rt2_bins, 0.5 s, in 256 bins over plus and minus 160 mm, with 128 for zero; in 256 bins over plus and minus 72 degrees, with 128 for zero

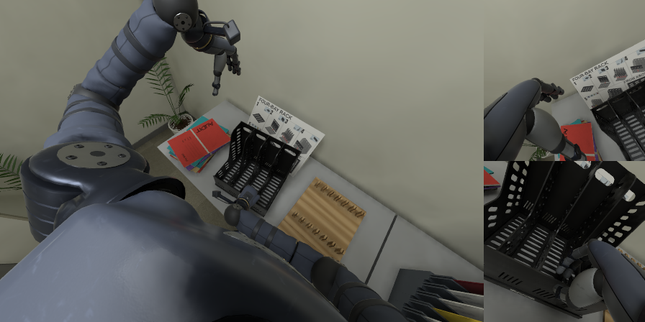R 318 143 880, 12 12 -99, 99 -10 11, 16, tips 15 31 124, 24 62 126, 7 62 125, -10 40 66, -22 39 59. L 469 310 1328, 0 0 -100, -100 0 0, 96, tips 15 12 123, 21 -106 124, 4 -106 125, -12 -107 122, -28 -104 102. Base. Head 31 60. Camera 107 35 1631, 42 26 -87, 52 -85 0

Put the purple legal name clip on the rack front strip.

0 147 81 163 128 128 139 193 128 126 129 128 131 128 127 131 129 128 128 128 128 128 128 128 128 128 128 128 128 0 128 128 128 128 128 128 128 128 128 128 128 128 128 128 128 128 128 128 128 128
